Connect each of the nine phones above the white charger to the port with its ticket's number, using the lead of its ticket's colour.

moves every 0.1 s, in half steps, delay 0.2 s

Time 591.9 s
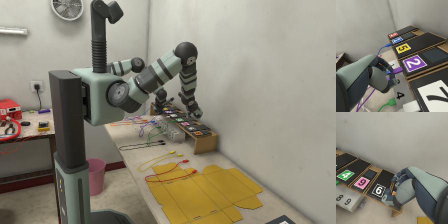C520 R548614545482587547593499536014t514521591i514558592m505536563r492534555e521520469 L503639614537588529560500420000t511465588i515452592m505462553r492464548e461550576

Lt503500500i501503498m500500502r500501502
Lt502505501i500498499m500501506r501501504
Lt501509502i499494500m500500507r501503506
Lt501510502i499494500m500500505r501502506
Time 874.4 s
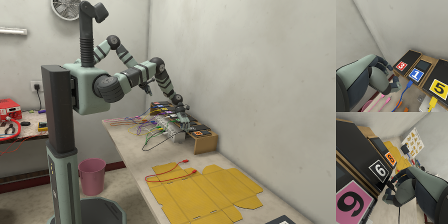C520 R538639548500600492545493411010t514523590i514556592m506536562r492534555e490544546 L481615649549587506511500401011t514477590i515444592m505464562r492466555e417522610

R496498498
hold
hold
R496500496505500489500i500499500
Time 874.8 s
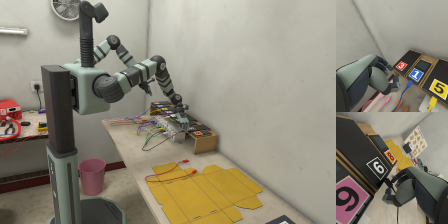C520 R536639548499600495546496411010t514523590i514556592m506536562r492534555e491542544 L481615649549587506511500401011t514477590i515444592m505464562r492466555e417522610

R492500494512500479500t501503499i501497499m500500499r500500499
R491498496514500476500t500501500i500499500m500500501r500500501
R490496497514500476500t500501500i500499500m499500500r499500500
R490498497515500479500t500500501i500501501m500500501r500500501
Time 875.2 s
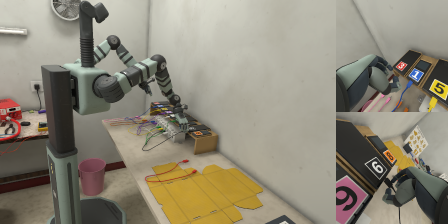C520 R536640547506600500546497411009t514523590i515555591m506536562r492534555e491540542 L481615649549587506511500401011t514477590i515444592m505464562r492466555e417522610

R493500496515498479500
R493500496514498476500
R491500496514500476500
R491500496513500478500
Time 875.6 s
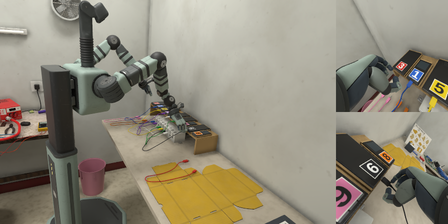C520 R535639547521597510545499411008t514524590i515554592m505536562r492534556e491537540 L481615649549587506511500401011t514477590i515444592m505464562r492466555e417522610

R493500496512500479500
R495498497507500486500
hold
hold
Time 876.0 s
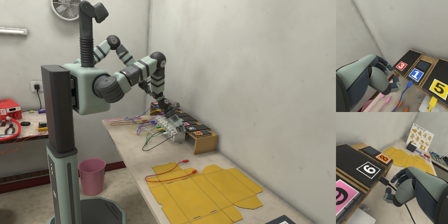C520 R534640547540589521546500411008t514525591i515555592m506536563r492534556e490537541 L481615649549587506511500401011t514477590i515444592m505464562r492466555e417522610

R498500499
Rt500501500i500498500
Rt500505500i500495500
Ri500495500
Ri500495500
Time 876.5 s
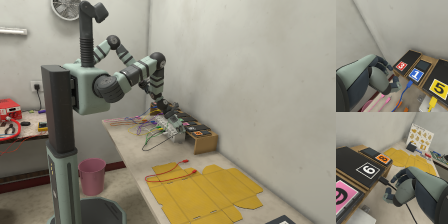C520 R534640547542588521546500411008t514525591i515555592m506536563r492534556e490538542 L481615649549587506511500401011t514477590i515444592m505464562r492466555e417522610

hold
hold
Rt500502500
Rt500502498i501495497m500500499r500500499
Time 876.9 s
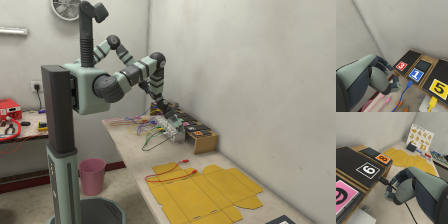C520 R534640547542588521546500411001t514529591i515549592m506536563r492534556e490538542 L481615649549587506511500401011t514477590i515444592m505464562r492466555e417522610

Rt500500499i500499500m499500500
Rt500501499i500498499
Rt500500501i500502501
Rt500501501
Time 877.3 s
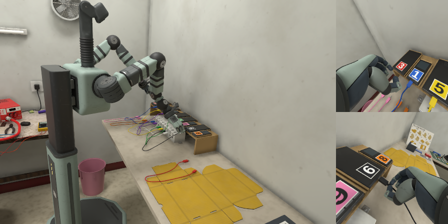C520 R534640547542588521546500411000t515531590i516546591m505536562r492534555e490538542 L481615649549587506511500401011t514477590i515444592m505464562r492466555e417522610

R498498499r500500501
R498496499
R500496500
R502496501500502500500
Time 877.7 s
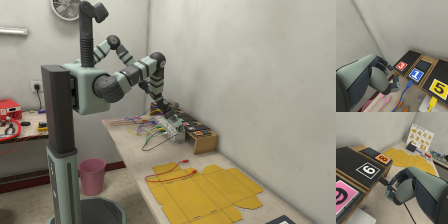C520 R534640547542588521546500411000t515531590i516547592m505536562r492534555e490538542 L481615649549587506511500401011t514477590i515444592m505464562r492466555e417522610

R504496502500504500500
R504496502
R505498503501502498500
R505498503501502498500
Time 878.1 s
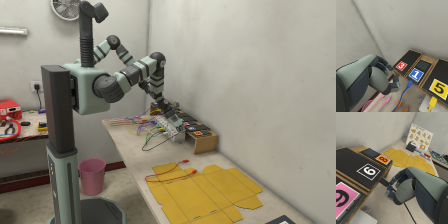C520 R535639547542588521544500410000t514532590i516548592m505536562r492534556e490537542 L481615649549587506511500401011t514477590i515444592m505464562r492466555e417522610

Ri500499500
hold
R503498504t501499500
Rt501497500i499501500
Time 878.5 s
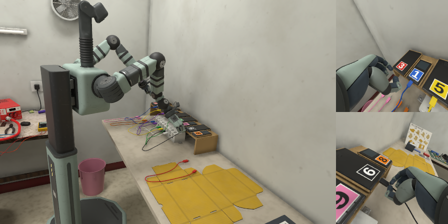C520 R535639547542588520543500410000t514532590i516548592m505536562r492534556e490538542 L481614648549587506511500401011t514477590i515444592m505464562r492466555e417523610

R501498503500498500500t502493500i499505500
R500498500t502493500i499506500
R496498498500496500500t501495501i499505500
R493498496t499499500i499503500
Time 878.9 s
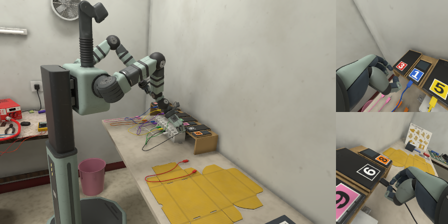C520 R535639547542588520543500410000t514530590i515549592m505536562r492534556e490538542 L481615649549587506511500401011t514477590i515444592m505464562r492466555e417523610

R494498495500498500500t499501500i500501500
R496498496i500499500
R495500497
R496502498
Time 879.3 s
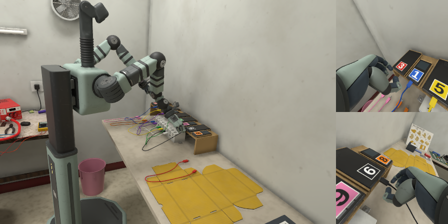C520 R535639547542588521545500411007t515525590i515554592m505536562r492534556e490537541 L481615649549587506511500401011t514477590i515444592m505464562r492466555e417522610

R498504499i500499500
R498504499
hold
R498500499
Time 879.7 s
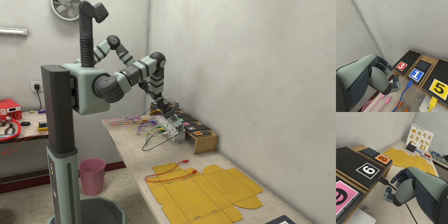C520 R534640547542588521545500411006t515526590i515553592m505536562r492534556e490538542 L481615649549587506511500401011t514477590i515444592m505464562r492466555e417522610

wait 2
R499500497
R499502497
R499502497
hold
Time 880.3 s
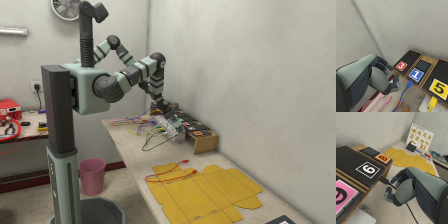C520 R534640547542588521545500411005t515526590i515553592m505536562r492534556e490538542 L481615649549587506511500401011t514477590i515444592m505464562r492466555e417522610

hold
Rt500502500i501496500
Rt500503500i501495500
Rt500504500
Ri500497500
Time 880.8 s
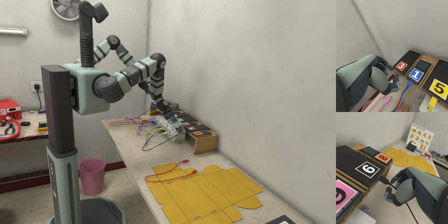C520 R534641547542588521545500411005t515527590i515552592m505536562r492534556e491538542 L481615649549587506511500401011t514477590i515444592m505464562r492466555e417522610

Rt500503500
Rt500503498i500494497m501500499r500500499
Rt501509494i502489493m501500498r500500497
Rt502512493i503487492m500500497
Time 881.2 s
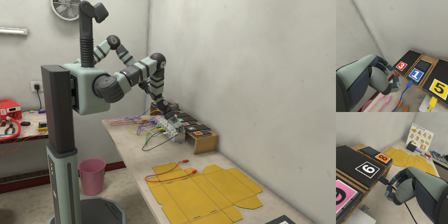C520 R534641547542588521545500411000t515530590i516548592m505536562r492534556e491538542 L481615649549587506511500401011t514477590i515444592m505464562r492466555e417522610

Rt500499501i500502501m500501501r500500501
Rt499499502i499503502
Rm500500502
R498494499m500500501
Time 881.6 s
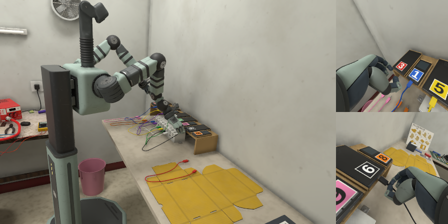C520 R534641547542588521545500411000t515532589i516545591m505536560r492534554e491538542 L481615649549587506511500401011t514477590i515444592m505464562r492466555e417522610

R497492501i500500499
R497492501t500500499
R497492501
R497492501
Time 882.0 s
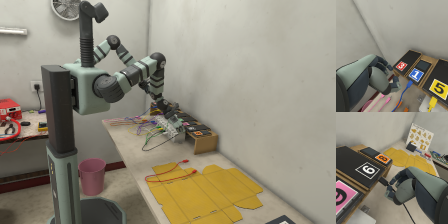C520 R534640547542588521545500411000t514531591i515548592m505536562r492534556e490538542 L481615649549587506511500401011t514477590i515444592m505464562r492466555e417522610

R500494500
R502498501
hold
hold
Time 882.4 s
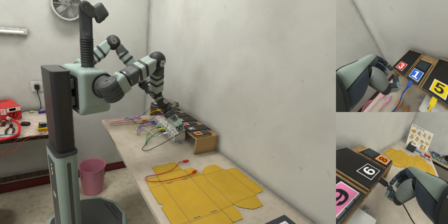C520 R534639547542588521545500411000t514531590i516547591m505537562r492534556e490537541 L481615649549587506511500401011t514477590i515444592m505464562r492466555e417522610

R498498499
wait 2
Rt500496500i499504500
R498498499t500492500i499508500
R498496499
hold
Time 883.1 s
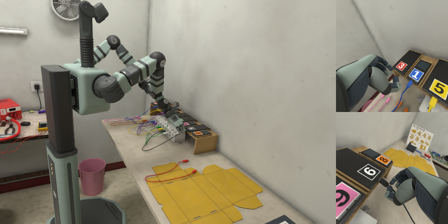C520 R535639547542588521545500411001t514529590i515549591m505537562r492534556e490537541 L481615649549587506511500401011t514477590i515444592m505464562r492466555e417522610

hold
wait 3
R500502500
R504506502
R508508502
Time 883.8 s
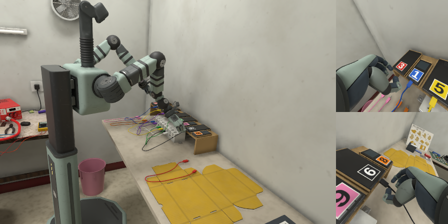C520 R535638547542588521545500411010t514523590i515555591m505537562r492534556e490537541 L481615649549587506511500401011t514477590i515444592m505464562r492466555e417522610

R508508502
R506508501
R502506501
R500504500
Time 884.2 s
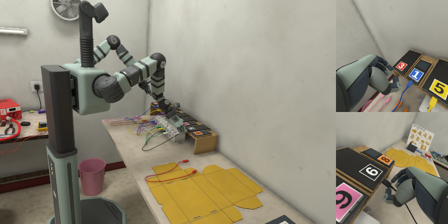C520 R537640548542588521545500411010t514523590i515555591m505537562r492534556e491539542 L481615649549587506511500401011t514477590i515444592m505464562r492466555e417522610

hold
hold
Rt500501500i500499500
Rt500504500i500495500
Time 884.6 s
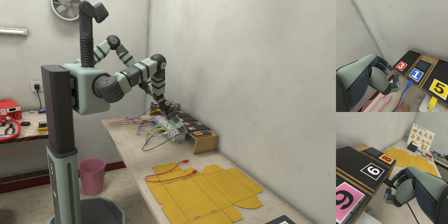C520 R537641548542588521545500411010t514523590i515555591m505537562r492534556e491540542 L481615649549587506511500401011t514477590i515444592m505464562r492466555e417522610

hold
Rt500504500i500495500
Ri501495500
Ri501495500
Rt500498500i500499500
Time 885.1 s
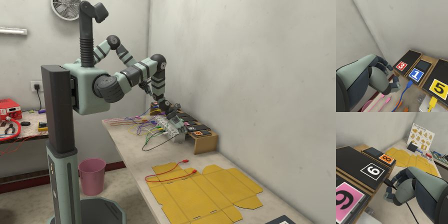C520 R537641548542588521545500411003t514527590i515551592m505537562r492534556e491540542 L481615649549587506511500401011t514477590i515444592m505464562r492466555e417522610

Rt500501499i500498498m500500498r500500498
Rt501501499m500500497
Rt501504498i501496498r500500497
Rt501503499m500500497
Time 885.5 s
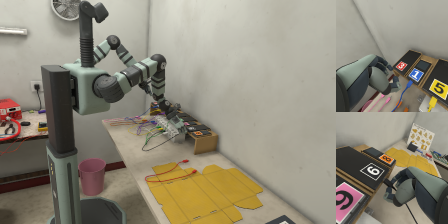C520 R537641548542588521545500411003t514527590i515549592m505537561r492534555e491540542 L481615649549587506511500401011t514477590i515444592m505464562r492466555e417522610

Rm500500497r500500498
Rr500500498
Ri500497499m500500498r500500498
hold
hold
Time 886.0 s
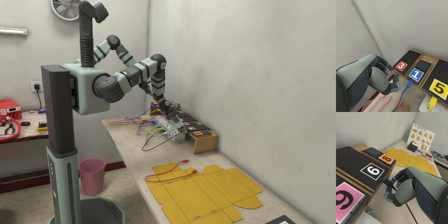C520 R537641548542588521545500411002t515527590i516548591m506537557r492534551e491540542 L481615649549587506511500401011t514477590i515444592m505464562r492466555e417522610

Rt500503499r500501499
Rt500504498i501496498
R498496499496500507500t501508496i502493496
R498494499493500514500t501512495i502489494m500501499r500501499
R500492500492500516500m500500498r500501498
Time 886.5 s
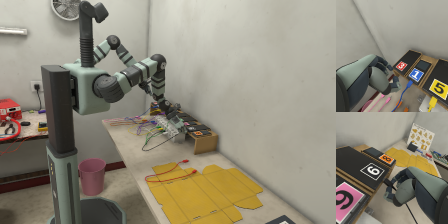C520 R537641548542588521545500411002t515527590i515548592m506537556r492535550e491540542 L481615649549587506511500401011t514477590i515444592m505464562r492466555e417522610

R500492500490500515500i501488493m500500498
R501492503489500517500m500500498r500500498
R500492504489500517500
R499492502489502517500m500501499
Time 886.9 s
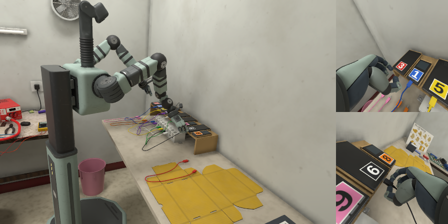C520 R537641548531594515545499411000t514530589i518548592m506537555r492536548e491538540 L481614648549587506511500401011t514477590i515444592m505464562r492466555e417522610

R501492503488502514500
R502494501492502507500
R502498501
hold
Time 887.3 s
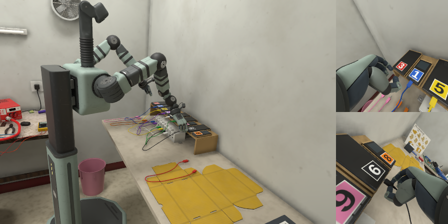C520 R537639548519598507544497410001t514529589i515548592m506538553r492536547e491538541 L481615649549587506511500401011t514477590i515444592m505464562r492466555e417522610

R502498501
hold
hold
R503498504498504499500t504515492i504483489
